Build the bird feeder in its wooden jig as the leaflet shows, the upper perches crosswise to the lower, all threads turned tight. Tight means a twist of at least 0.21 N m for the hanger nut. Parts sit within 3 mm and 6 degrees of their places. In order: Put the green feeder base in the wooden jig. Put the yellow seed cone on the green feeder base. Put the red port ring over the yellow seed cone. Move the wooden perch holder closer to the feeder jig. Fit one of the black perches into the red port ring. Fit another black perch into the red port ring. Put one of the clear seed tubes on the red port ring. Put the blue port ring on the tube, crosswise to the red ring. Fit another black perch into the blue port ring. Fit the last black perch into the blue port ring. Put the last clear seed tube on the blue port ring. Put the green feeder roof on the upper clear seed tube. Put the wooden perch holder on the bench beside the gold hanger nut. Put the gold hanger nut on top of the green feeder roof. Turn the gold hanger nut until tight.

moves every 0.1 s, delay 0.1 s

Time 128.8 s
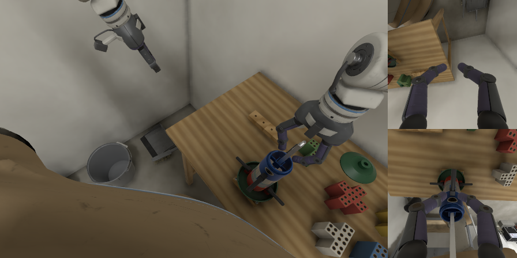C560 R556593292492599491561498421022t500481646i500519647e591490260 L471588358531594515456500590021t500519646i500481646e401512325 E523560

R523482517499512503500t500475500i500525500
R536493525498522505500e522515499
R546502531497531507500e530529503
R551511533498539509500e534537503
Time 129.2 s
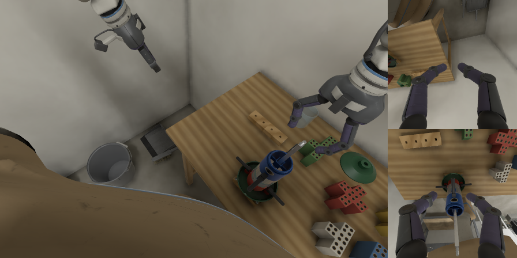C560 R567587301485598491541498409069t500457646i500542647e599495258 L471588358531594515456500590021t500519646i500481646e402512326 E523560

R551518534499544510500
R550523533501547510500t500499500
R547527532503546510500i500501500
R545531533505546509500
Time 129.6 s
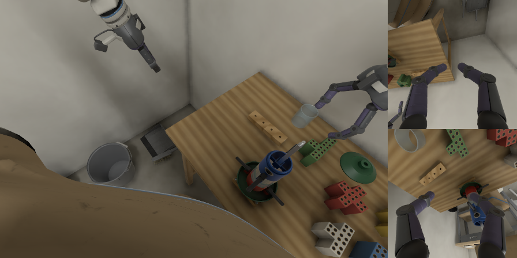C560 R587595315469595504481498402073t500455646i500544647e612511256 L471588358531594515456500590021t500519646i500481646e401512325 E523560

R541534533506544508500
R534536533506539507500
R527537531506533505500
R517529524505522503500
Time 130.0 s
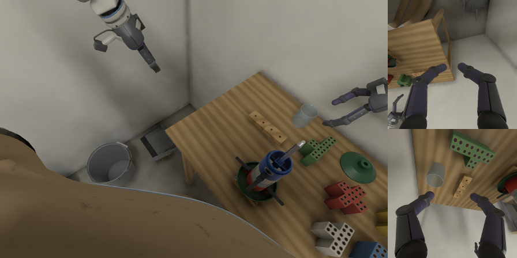C560 R603609329468590529430498428074t500454646i500545647e618527255 L471588358531594515456500590021t500519646i500481646e401512325 E523560

R507519515504513501500
R501509507
hold
hold
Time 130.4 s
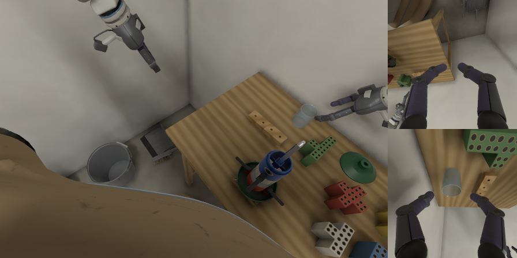C560 R606617335472588537419499441074t500454646i500545647e617533256 L471588358531594515456500590021t500519646i500481646e401512325 E523560

hold
hold
R500499499
hold
hold
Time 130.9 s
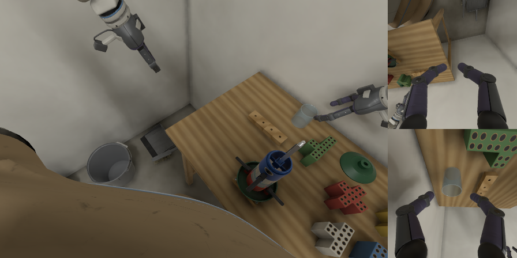C560 R606617335472588538420500441074t500454646i500545647e617533256 L471588358531594515456500590021t500519646i500481646e401512325 E523560

hold
hold
hold
R498498499
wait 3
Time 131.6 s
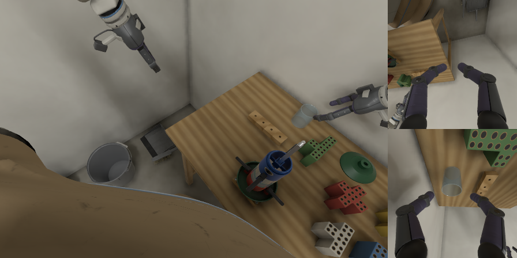C560 R606617335472588538420500441074t500454646i500545647e617533256 L471588358531594515456500590021t500519646i500481646e401512325 E523560

R497506502
R494515506
R490525510
R489529512501501500500
R489526511
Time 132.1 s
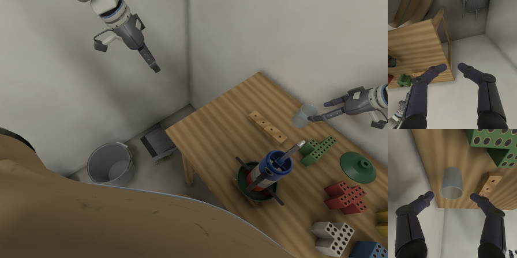C560 R603624339472588537420499440074t500454646i500545647e611540261 L471588358531594515456500590021t500519646i500481646e401512325 E523560

R492520508
R496510504
hold
hold
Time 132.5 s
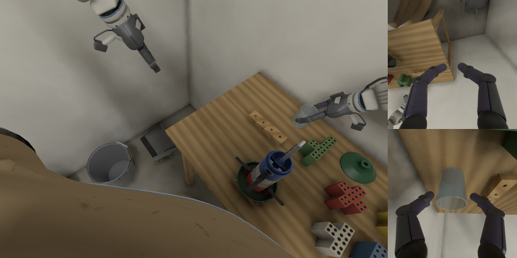C560 R601632342472588538419500441074t500454646i500545647e607545264 L471588358531594515456500590021t500519646i500481646e401512325 E523560

Rt500506500i500494500
Rt500512500i500488500
R499498498t500512500
Rt500502499i500496499
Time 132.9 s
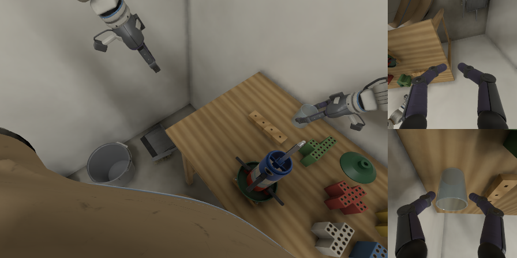C560 R601632342472588538419500441059t500462646i500538647e607545264 L471588358531594515456500590021t500519646i500481646e401512325 E523560

Rt500507499i500488498
Rt500514497i500478495
Rt500519496i500474493
hold
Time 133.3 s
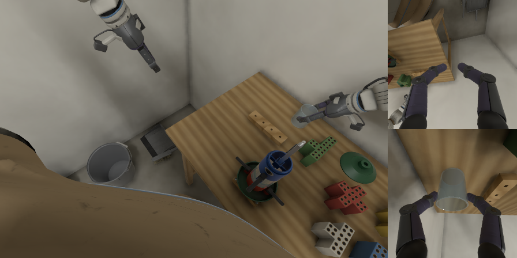C560 R601632342472588538419500441053t500465646i500534646e607545264 L471588358531594515456500590021t500519646i500481646e401512325 E523560

Rt500520495i500473493
hold
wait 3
R500499497
hold
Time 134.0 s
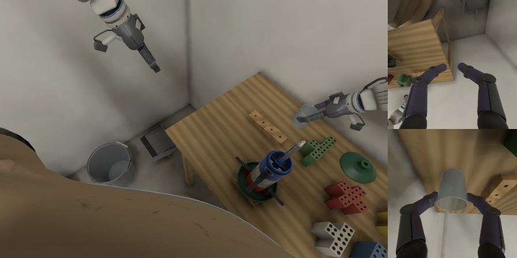C560 R601632342472588538419500441052t500465646i500534646e607545264 L471588358531594515456500590021t500519646i500481646e401512325 E523560

hold
R500498498
hold
R500497498
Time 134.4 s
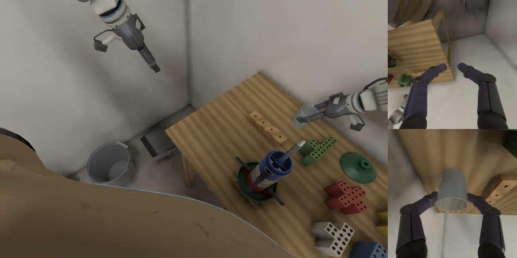C560 R601632342472588538419500441052t500465646i500534646e607545264 L471588358531594515456500590021t500519646i500481646e401512325 E523560

R500489497
R499479497
R497465494500498500500
R493454490500495500500
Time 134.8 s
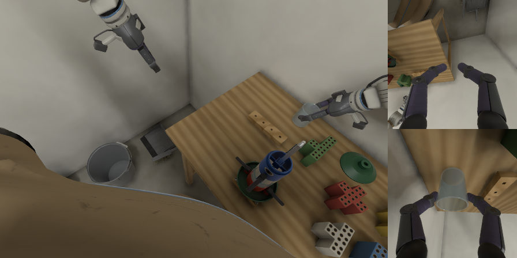C560 R601627342472588538419500441052t500465646i500534646e610539262 L471588358531594515456500590021t500519646i500481646e401512325 E523560

R488444483500490500500
R482439477500486500500e511456486
R478438473499483500500
R476440471499481500500
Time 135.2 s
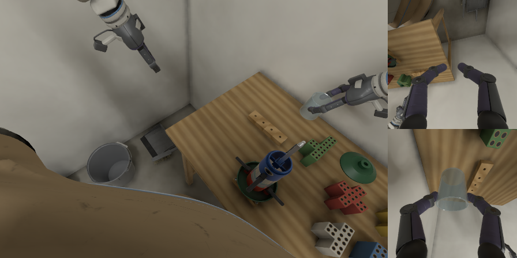C560 R595604335468588535429501430052t500465646i500534646e616522255 L471588358531594515456500590021t500519646i500481646e401512325 E523560

R474442469499479501500
R473446468499478501500
R471448466499477500500
R469449464499476500500
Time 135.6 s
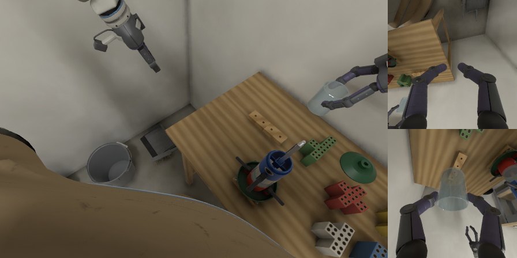C560 R584582323459588524452501412052t500465646i500534646e617507249 L471588358531594515456500590021t500519646i500481646e401512325 E523560

R466452461499476500500
R464454459499477501500
R462458457499478501500
R462463456499479500500e490475489
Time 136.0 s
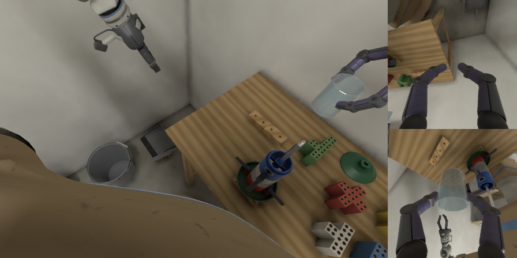C560 R570563308454588510482501402052t500466646i500534646e615496243 L471588358531594515456500590021t500519646i500481646e401512325 E523560

R460469454499481500500e492480489
R459476453499484500500e495486490
R465488460499488501500
R475500471499492501500
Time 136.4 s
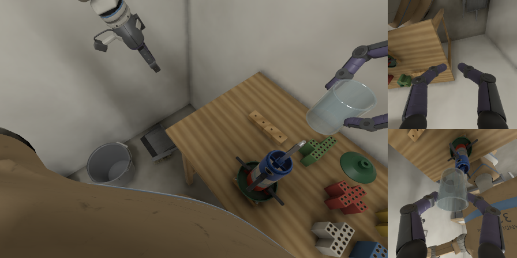C560 R553552290454589499506501400052t500466646i500534646e613490239 L471588358531594515456500590021t500519646i500481646e401512325 E523560

R486514483
R494527492
R499540497
R500547498
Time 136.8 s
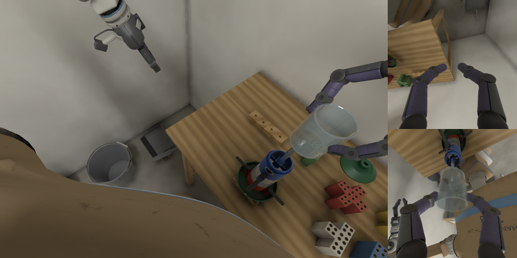C560 R548559285454589496511501401052t500465646i500534646e616495242 L471588358531594515456500590021t500519646i500481646e401512326 E523560

R501541498
R501527498
R500512498
hold
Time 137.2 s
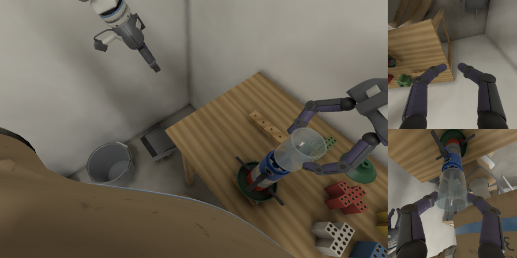C560 R548575285454588495511500401052t500466646i500534646e617502245 L471588358531594515456500590021t500519646i500481646e401512325 E523560

hold
hold
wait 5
R501499499
hold
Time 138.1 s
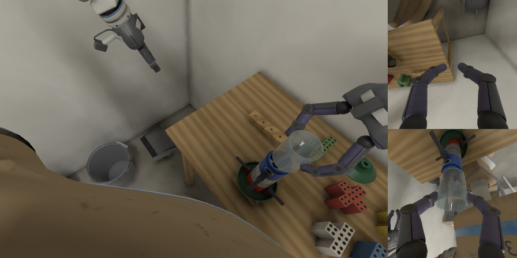C560 R548575285454588495511500401052t500466646i500534646e617502245 L471588358531594515456500590021t500519646i500481646e401512325 E523560

hold
hold
R498504500e497499504
R496509500
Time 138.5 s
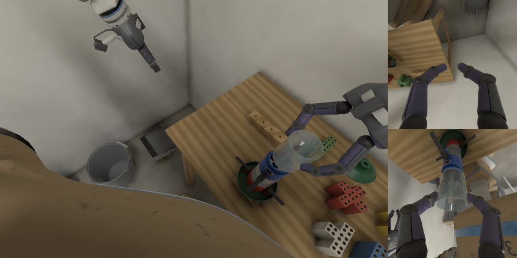C560 R548576285454588495511500401052t500466646i500534646e617502245 L471588358531594515456500590021t500519646i500481646e401512326 E523560

R496511500
R498511499
R500508499
R500506498
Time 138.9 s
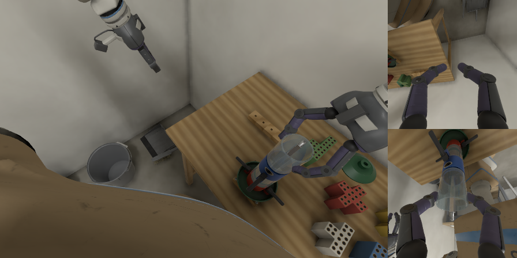C560 R547581285454588495511500401052t500466646i500534646e617504248 L471588358531594515456500590021t500519646i500481646e401512325 E523560

hold
hold
R500500499500500499500
hold
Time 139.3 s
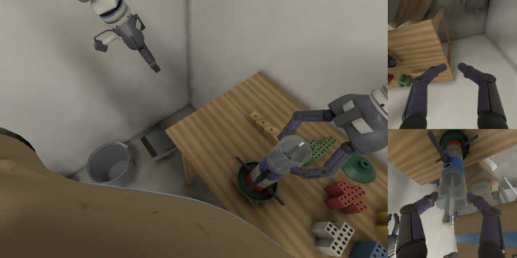C560 R547581285454589495511500401052t500466646i500534646e617505248 L471588358531594515456500590021t500519646i500481646e401512326 E523560

hold
Rt500516496i500476494
Rt500507499i500490498
Rt500499500i500501500
Rt500497500i500503500
Rt500495500i500504500
R501500498t500490500i500510500
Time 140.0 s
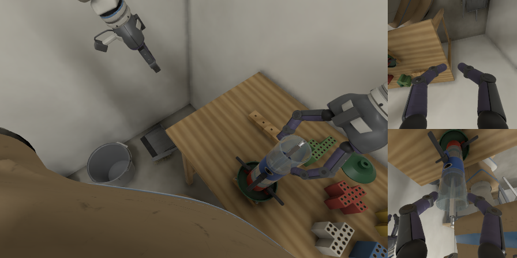C560 R547582285454589495511500401058t500462646i500537646e616505248 L471588358531594515456500590021t500519646i500481646e401512326 E523560

Ri500509500
Ri500506500
Rt500499500
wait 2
R503493499
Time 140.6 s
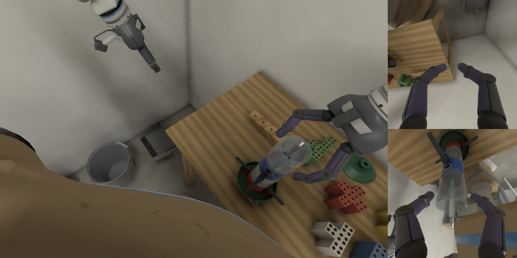C560 R547582285454589495511500401074t500455646i500545646e617505248 L471588358531594515456500590021t500519646i500481646e401512325 E523560

R507486499
R512478500
R516473500t500504500i500496500
R523478501500503499500t500512500i500488500
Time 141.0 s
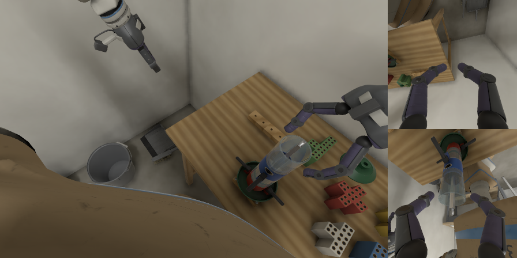C560 R551574286454589496511500401073t500455646i500545646e618501244 L471588358531594515456500590021t500519646i500481646e401512325 E523560

R530487502500506498500t500512500i500488500
R542499504500511497500t500511500i500488500
R553507504500516496500t500504499i500493499
R559515504499521494500t500502500i500498500e513505478
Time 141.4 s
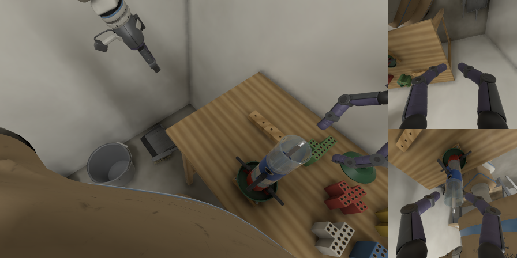C560 R568573288457590502496500400046t500469646i500531646e623501235 L471588358531594515456500590021t500519646i500481646e401512325 E523560

R559520504499524492500t500505500i500493499
R557524505498526492500t500514497i500481495
R555527505497527492500t500502500i500497500
R555530505497529491500t500496501i500505502
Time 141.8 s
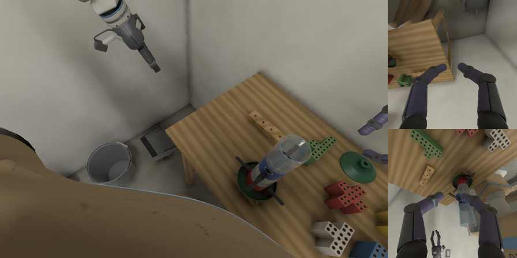C560 R592582290468594512461499408025t500478644i500519644e627506228 L471588358531594515456500590021t500519646i500481646e401512326 E523560

R554532505496530491500i500510503
R553534505495530492500
R551536506495528493500
R549538507495526493500
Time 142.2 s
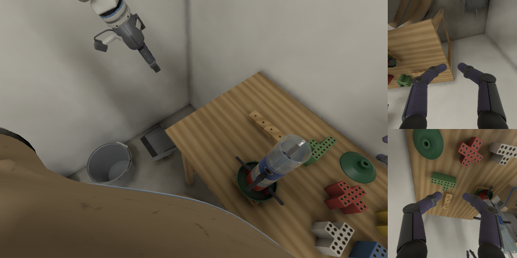C560 R614596292484598515427498431042t500470646i500529647e629512229 L471588358531594515456500590021t500519646i500481646e401512326 E523560

R547540507495525494500
R543541506495522495500
R537541506496518496500
R528535505497513497500
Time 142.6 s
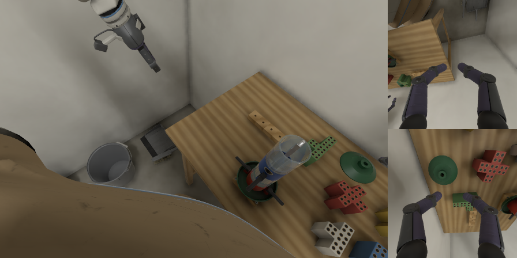C560 R632613295493599511410498457042t500470646i500529647e628521237 L471588358531594515456500590021t500519646i500481646e401512325 E523560

R516523503499508498500
R507512502e497515508
Re500508503
hold
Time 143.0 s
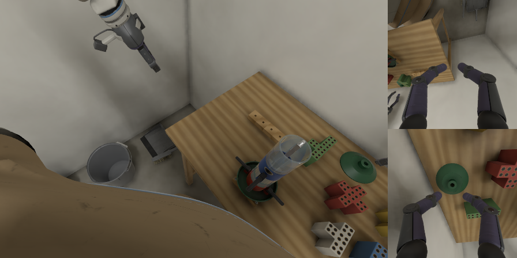C560 R637620295495599510407499463042t500470646i500529647e628526240 L471588358531594515456500590021t500519646i500481646e401512325 E523560

hold
hold
R499499499
hold
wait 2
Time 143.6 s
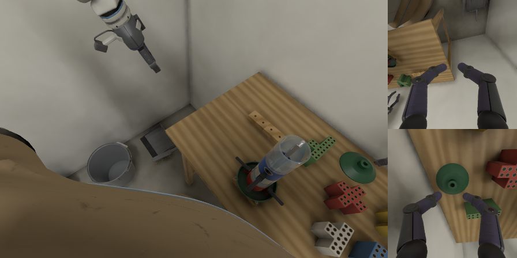C560 R637620296496599510407500463042t500470646i500529647e628527240 L471588358531594515456500590021t500519646i500481646e401512325 E523560

hold
R499498499
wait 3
R498507500
R498517501
R498528502500501499500
R497533502
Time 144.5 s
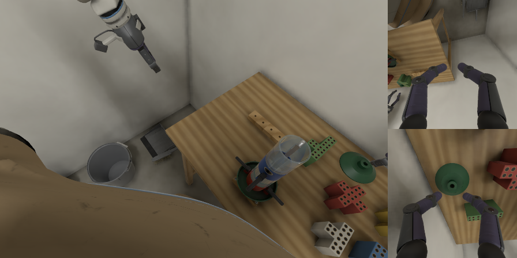C560 R637625296496599510407500463042t500470646i500529647e627531242 L471588358531594515456500590021t500519646i500481646e401512326 E523560

R497530501
R498523501
R499512500
hold
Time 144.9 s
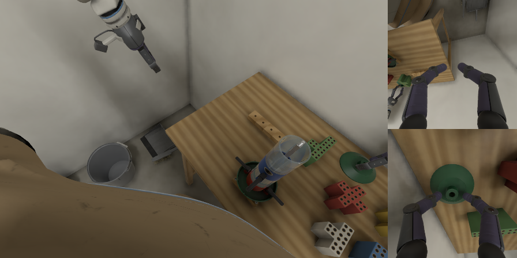C560 R636637297496599509407500464042t500470646i500529647e625538245 L471588358531594515456500590021t500519646i500481646e401512325 E523560

hold
Rt500506500i500494500
Rt500512500i500488500
Rt500512500i500488500
